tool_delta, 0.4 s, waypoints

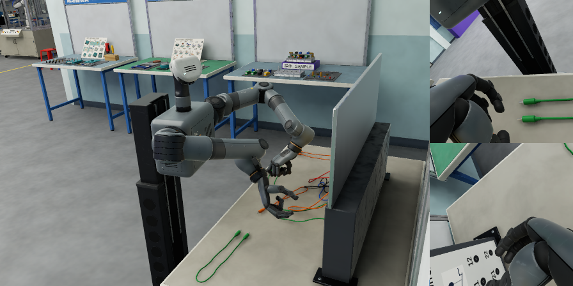R 211 717 1139, 92 23 -32, -36 82 -44, 36, tips 17 20 124, 26 73 124, 6 73 125, -13 40 67. L 238 835 1566, 0 100 0, 95 0 30, 14, tips 17 -25 108, 26 -68 109, 6 -44 74, -13 -40 66. Base. Camera 921, -2 39 92, 100 6 0

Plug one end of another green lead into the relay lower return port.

R500500500500501500500t500500500i500500500m500500500r500500500 L499458550500500530499t500500500i500500500m500500500r500500499 B500500500
